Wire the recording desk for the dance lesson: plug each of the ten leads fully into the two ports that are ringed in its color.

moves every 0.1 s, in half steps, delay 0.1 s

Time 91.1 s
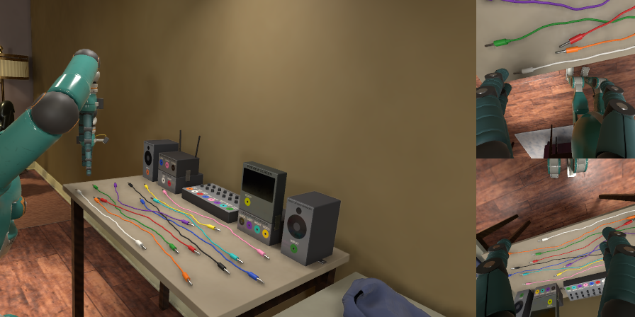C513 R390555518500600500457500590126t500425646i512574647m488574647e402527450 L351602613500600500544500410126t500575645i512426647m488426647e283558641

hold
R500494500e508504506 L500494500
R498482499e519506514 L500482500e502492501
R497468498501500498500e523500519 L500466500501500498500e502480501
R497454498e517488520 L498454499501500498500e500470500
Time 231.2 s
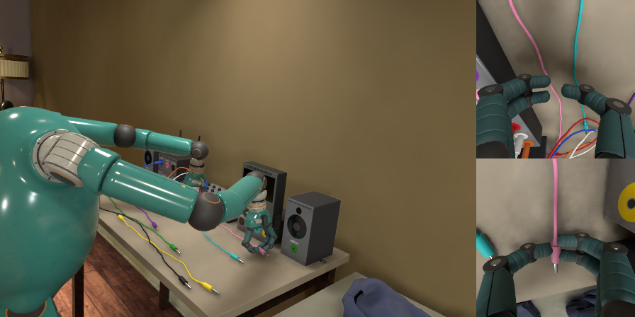C513 R529634522516599496583488555005t500488628i512509630m488511630e487579457 L465626595494599511413500450013t500516629i512485631m488485630e394563595

R470444447499508504500 Le500494503
R463444436498510506500
R462442432496512507500
R462442429496514507500e499456435
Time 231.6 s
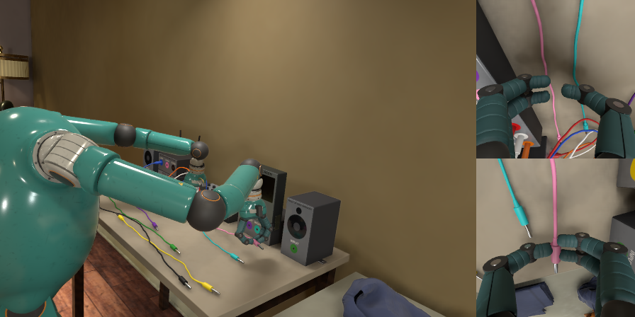C513 R522622510514599494586491549005t500488628i512509630m488511630e488574445 L465626595494599511413500450013t500516629i512485631m488485630e394562595

R464446429496514507500e496444432
R476452428498512506500e490450435
R491462425498510506500e486460440
R514474424496506505500
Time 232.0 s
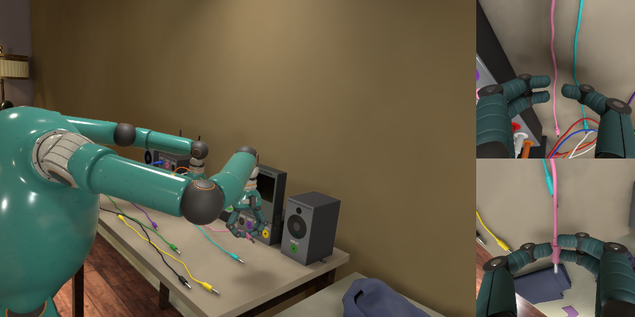C513 R516611494509599492591495541005t500488628i512509630m488511630e487564431 L465626595494599511413500450013t500516629i512485631m488485630e394562595

R531482426497504503500
R541486424499504502500
R546490423499504502500
R548492422497504503500
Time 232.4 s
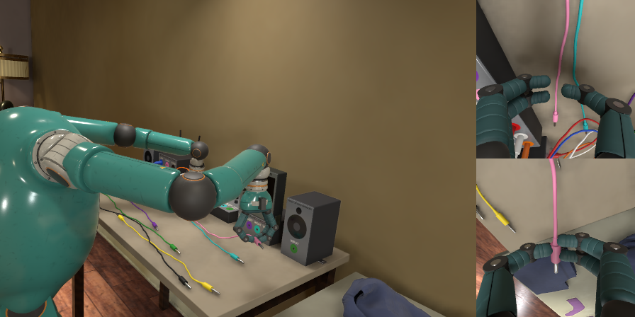C513 R523607478507599490592497538005t500488628i512509630m488511630e483557419 L465626595494599511413500450013t500516629i512485631m488485630e394562595

R546492423499504502500
R548490425499504502500
R548490425499504502500
R542492431
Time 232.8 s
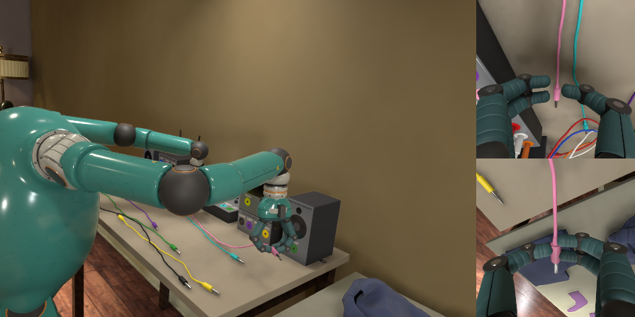C513 R533605461505599489594499535005t500488628i512509630m488511630e480552413 L465626595494599511413500450013t500516629i512485631m488485630e394562595

R536494441500502500500
R526494459
R514498475499502502500
R506500490
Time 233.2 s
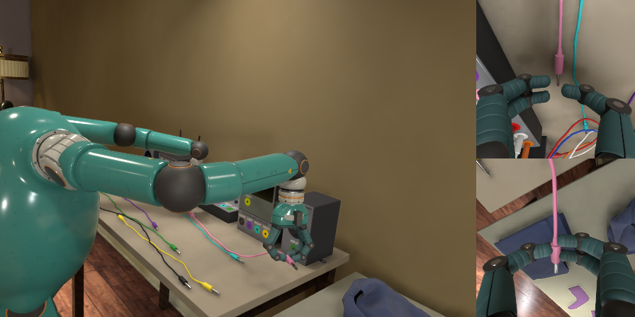C513 R540604450504599489594500534005t500488628i512509630m488511630e478550410 L465626595494599511413500450013t500516629i512485631m488485630e394562595

R503500497
hold
hold
L502504494
L506510487
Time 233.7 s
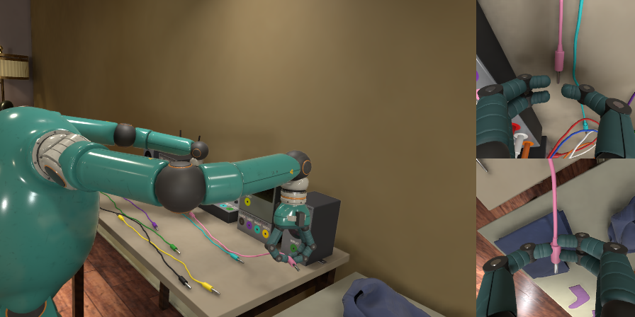C513 R540604449504599488594500533005t500488628i512509630m488511630e479550411 L465626595494599511413500450013t500516629i512485631m488485630e394562595

L511518475500498500500
L512524468
L511530472498498499500
L508532485
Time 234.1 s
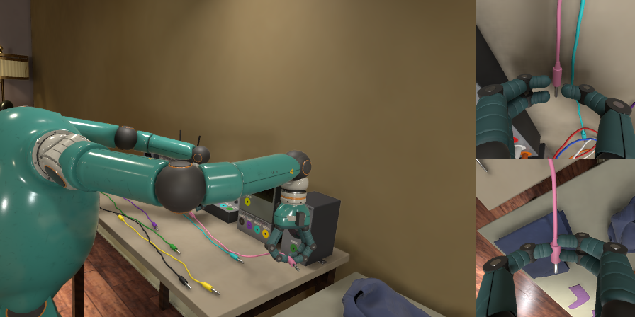C513 R540604449504599488594500533005t500488628i512509630m488511630e479550411 L467631589494599511414500450013t500516629i512485631m488485630e396564592

L504530493500498500500
L500524497
L500516500
L500510500
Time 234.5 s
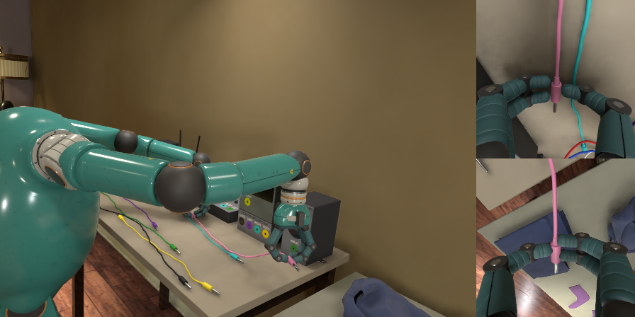C513 R540604449504599488594500533005t500488628i512509630m488511630e479550411 L468636588494599510414500449013t500516629i512485631m488485630e397568589

hold
hold
Lt500496500i500503501m500504500
Lt500495500i500504501
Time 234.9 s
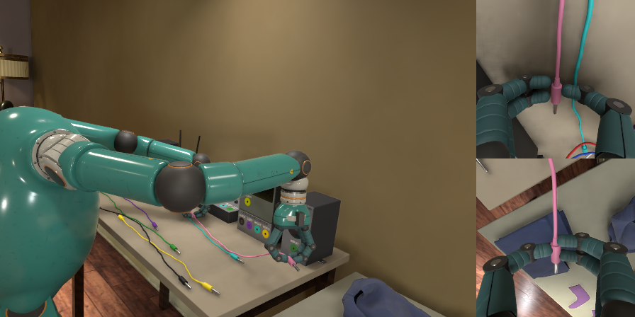C513 R540604449504599488594500533005t500488628i512509630m488511630e479550411 L468637588494599510414500448013t500516629i512486629m488485630e397568588

Lt500500501m500505500
Li500504501m500499500
Lt500497498i500501500m500503499
Lt500489494i500506497m500508496
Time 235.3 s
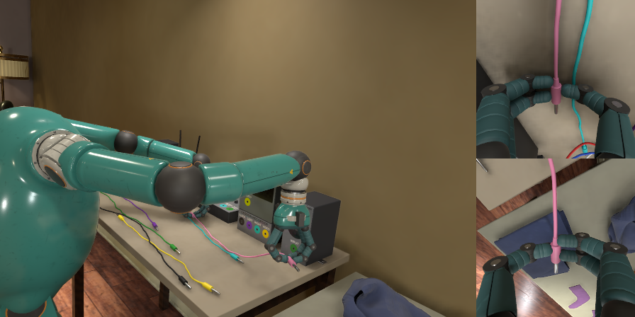C513 R540604449504599488594500533005t500488628i512509630m488511630e479550411 L468637588494599510414500448010t500515630i512489630m488488631e398568589

Lt500483489i500511493m500513492
Lt500482489i500513493m500514492
Lm500514492
hold
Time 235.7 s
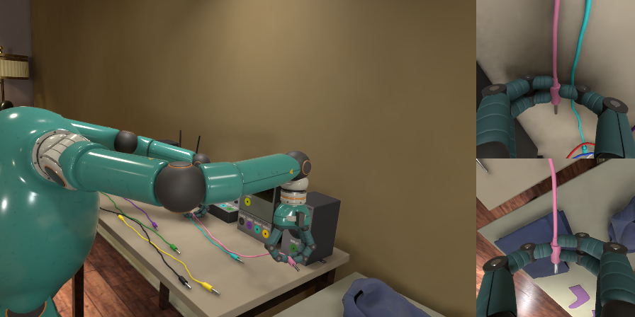C513 R540604449504599488594500533005t500488628i512509630m488511630e479550411 L468637588494599510414500449006t500512628i512490629m488489630e397568589

Lt500484489
Lm500515492
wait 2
R498498509503500500500 L500498497
R494496519507502498500 L500490494
R488490535513506498500 L502476489
R481484552518508497500 L502462483
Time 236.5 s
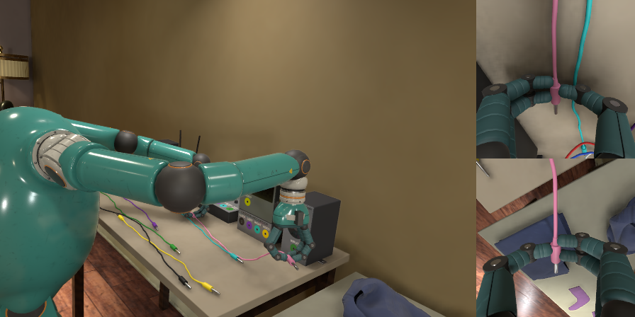C513 R540604451504599491595499533005t500488628i512509630m488511630e478550410 L468636587494599510414500449005t500512629i512490629m488489630e398568589

R472480571522510496500 L497450470
R468480584528512495500 L489444464
R466478593531512495500e495492493 L479438457e489466525
R465476594534512495500 L469436457500500500500e485466529
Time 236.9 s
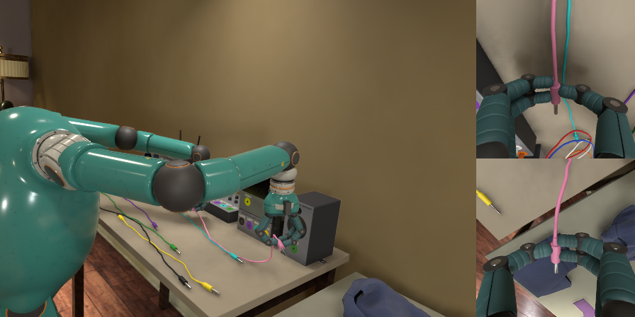C513 R535600464507600504596493526005t500488628i512509630m488511630e478549409 L468628583494599510414500449005t500512629i512490630m488489630e397563590

R464476596534512495500 L461438463500504500500e481470531
R464476596534512495500 L457438473500508500500
R462480597532512497500 L458444493499512502500
R464482596531512495500 L461448514499518502500
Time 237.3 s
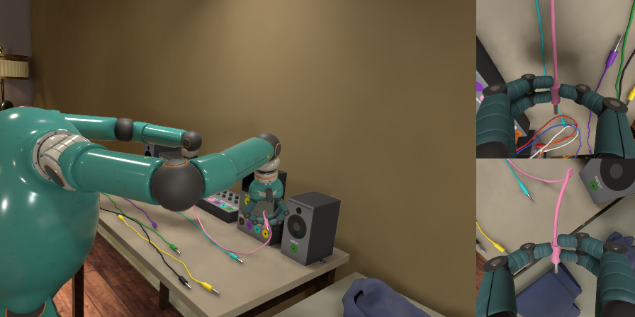C513 R527594487512595529598483513005t500488628i512509630m488511630e477549409 L459612573495599511413501451005t500512629i512490630m488489630e393557597

R462484597530512497500 L465454536499526502500
R459488597528512495500 L465456552499532504500
R459492597528510495500 L467458559499534504500e458466535
R458494596527510497500 L469458563499534504500e455452533
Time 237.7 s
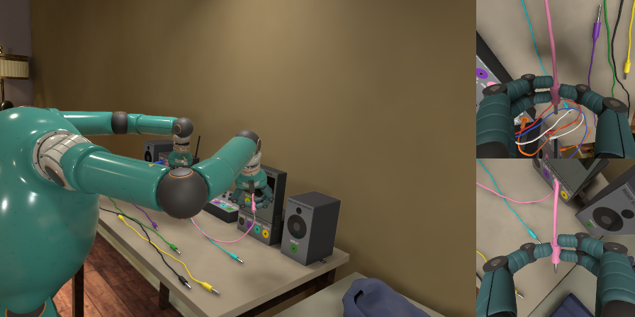C513 R518590508519586547598479499005t500488628i512509630m488511630e480554413 L451602580496599511405500468005t500512629i512490630m488489630e386551605

R458492596527510497500 L467460564499532504500e452458533
R458494596525510496500 L464464565500532503500e450472533
R458496596525510496500 L460472566500534503500e445484532
R458492599527510497500 L458476572499534502500e441486531
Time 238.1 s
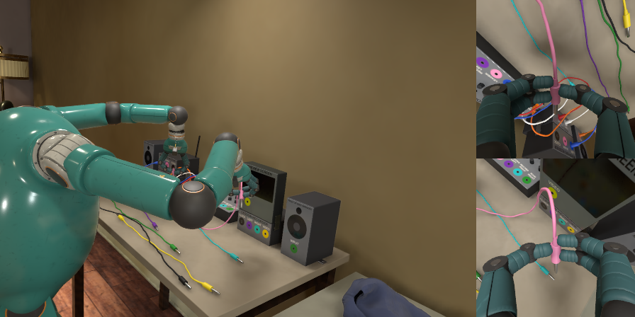C513 R509589530525575561597478488005t500488628i512509630m488511630e484563422 L444593594497599512400498492005t500512629i512490630m488489630e376543612

R457492598527510497500 L455484575497534503500
R457496598525512496500 L451488577499534504500
R458494596525512496500 L451488577500534503500
R458494596525510496500 L451490577500534503500
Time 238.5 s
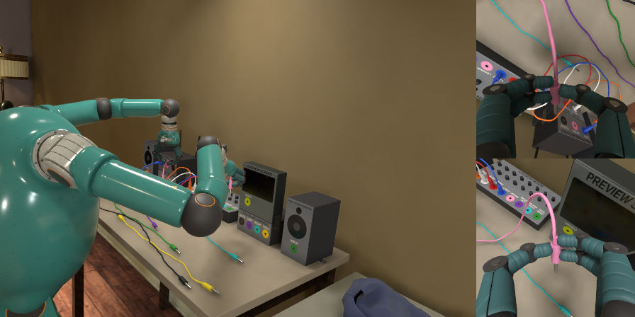C513 R500587551532562572595478476005t500488628i512509630m488511630e487575438 L435589610499599512402497518005t500512629i512490630m488489630e362541619

R459494597527510497500 L450490578500534503500
R459496597527512497500e479552593 L450492578499534504500
R461504596525512496500 L451494577497534503500
R465512594527510494500 L455500575499534502500
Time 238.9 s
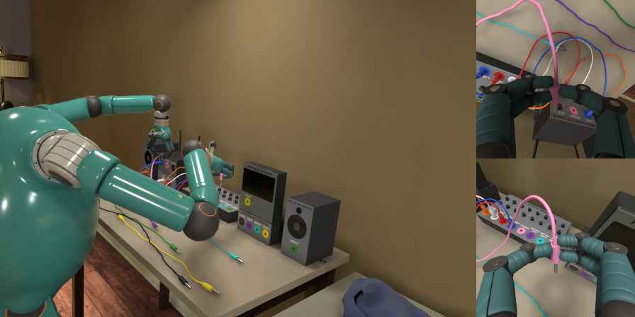C513 R491585572539547579592482465005t500488628i512509630m488511630e484586458 L424587627501599513409495542005t500512629i512490630m488489630e349541623

R469526593527510494500 L458512572499534502500
R476538591528512495500e439562572 L460524569500534503500
R480550589528512495500e433560564 L469542566500534503500
R483556583527512494500e427558558 L475554558499532502500
